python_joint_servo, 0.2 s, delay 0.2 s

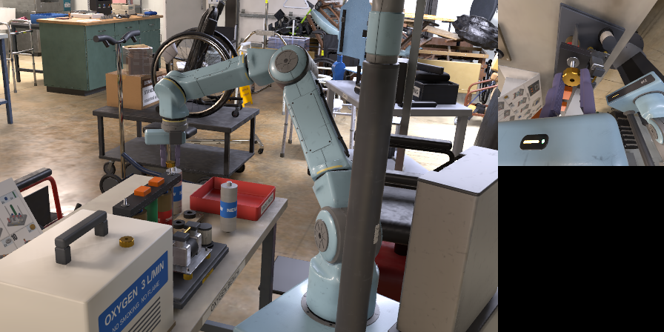R joints 34 42 52 85 -58 84 -142, 613 -36 263, -1 0 -100, -63 -77 1, 25. Torso joints 498. Base. Camera -419 925 735, 59 -74 -32, -77 -64 4
arm.servo_j([0.595, 0.729, 0.906, 1.481, -1.008, 1.458, -2.485])
arm.gripper.move(0.025)
torso.move(0.498)
base.move(0.000, 0.000, 0.000)

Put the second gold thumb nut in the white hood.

arm.servo_j([0.588, 0.610, 0.969, 1.649, -0.929, 1.399, -2.344])
arm.gripper.move(0.021)
